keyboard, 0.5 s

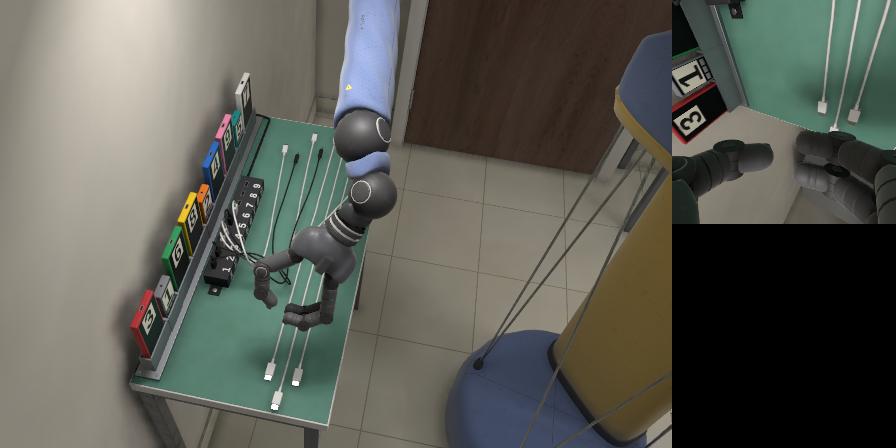R -59 950 539, -56 73 -39, 83 47 -31, 18, tips 0 -21 159, 15 19 160, -15 20 160. Base. Camera 1889, 3 79 61, 100 -4 0

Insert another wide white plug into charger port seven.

> a8 f31 s19 i10 l15
